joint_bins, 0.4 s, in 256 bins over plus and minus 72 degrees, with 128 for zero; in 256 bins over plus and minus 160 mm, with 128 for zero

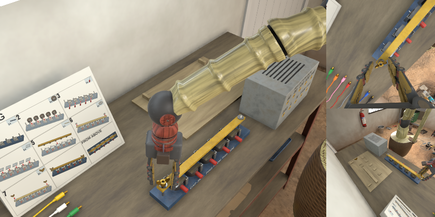R joints -61 24 25 75 0 54 -79, 354 580 953, 2 1 -100, -63 -77 -2, 48. Torso joints 190. Base. Camera -99 910 1740, 60 -44 -67, -59 -81 0

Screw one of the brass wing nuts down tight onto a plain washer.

128 128 128 128 128 128 42 93 128 128 128 128
